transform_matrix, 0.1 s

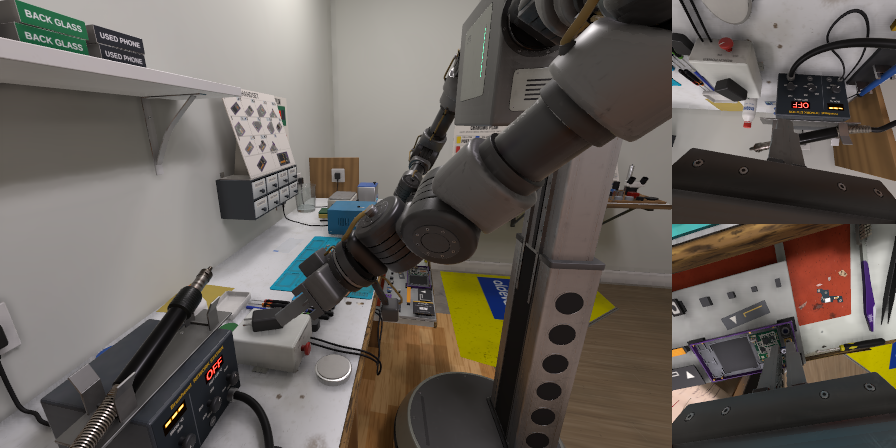R 214 -222 55, 0 0 -100, -8 -100 0, 8. L 474 461 259, 75 -6 -66, 19 97 13, 0. Base. Camera 329 843 528, 16 -94 -30, -99 -16 -3
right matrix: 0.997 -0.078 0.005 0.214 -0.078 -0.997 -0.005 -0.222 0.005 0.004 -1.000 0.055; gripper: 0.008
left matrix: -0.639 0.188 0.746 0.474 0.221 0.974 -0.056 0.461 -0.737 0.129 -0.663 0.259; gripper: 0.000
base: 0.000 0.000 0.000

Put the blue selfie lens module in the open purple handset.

right matrix: 0.997 -0.071 0.004 0.181 -0.071 -0.997 -0.004 -0.226 0.004 0.004 -1.000 0.047; gripper: 0.005
left matrix: -0.639 0.188 0.746 0.474 0.221 0.974 -0.056 0.462 -0.737 0.129 -0.664 0.259
